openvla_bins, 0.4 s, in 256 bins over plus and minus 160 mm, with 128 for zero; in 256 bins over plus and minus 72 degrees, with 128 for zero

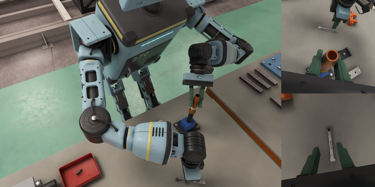R 173 309 798, 5 70 71, -3 -71 70, 38. L 218 42 847, -8 100 3, -100 -8 5, 25. Base. Camera 1691, 2 -63 -77

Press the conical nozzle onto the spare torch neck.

110 110 106 111 123 106 111 128 128 128 128 128 128 0 128 128 128
